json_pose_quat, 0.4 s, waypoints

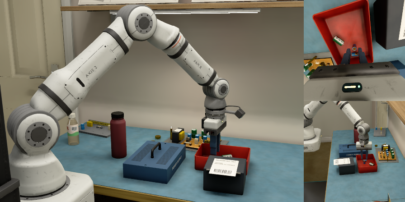R 538 -376 61, 1 -1 -100, -99 10 -1, 23. Base. Camera -681 -627 546, 90 36 -24, 37 -93 -2
{"arm": {"position": [0.538, -0.376, 0.061], "rotation": [0.001, 0.671, -0.742, 0.006], "gripper": 0.023}, "base": [0.000, 0.000, 0.000]}

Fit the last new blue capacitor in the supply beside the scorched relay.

{"arm": {"position": [0.558, -0.324, 0.081], "rotation": [-0.002, 0.671, -0.741, 0.002]}}
